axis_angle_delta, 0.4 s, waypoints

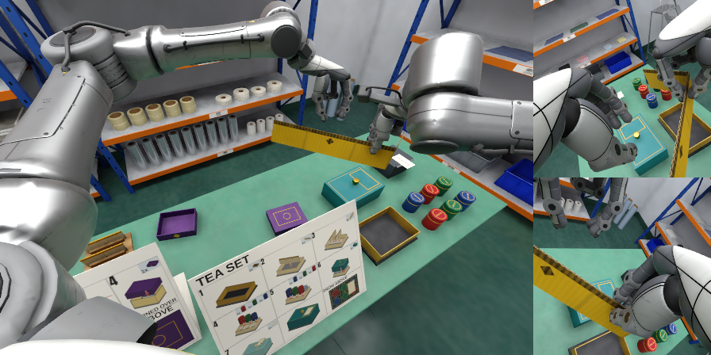R 602 -77 382, 0 0 -100, 100 0 0, 0, tips 17 42 134, 26 55 135, 8 56 135, -11 46 60. L 663 33 411, -15 -24 -96, -66 75 -8, 28, tips 15 -28 134, 26 -72 136, 7 -73 135, -11 -43 72. Base. Head 19 46. Camera 133 27 704, 66 23 -72, 33 -95 0

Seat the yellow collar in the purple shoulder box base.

right position: 0.0 0.0 0.0; rotation: -0.73 0.13 0.67 0.1; thumb: -0.4 1.8 -0.7; index: -0.3 -0.9 -0.4; middle: -0.1 -0.8 -0.4; ring: 0.0 0.0 0.1
left position: -1.3 5.5 0.8; rotation: 0.36 0.06 0.93 17.6; gripper: 1.7; thumb: 0.1 -0.5 0.0; index: 0.0 0.4 0.0; middle: 0.0 0.4 0.0; ring: 0.0 0.0 -0.1
base: 0.0 0.0 0.0
head: -0.1 0.0
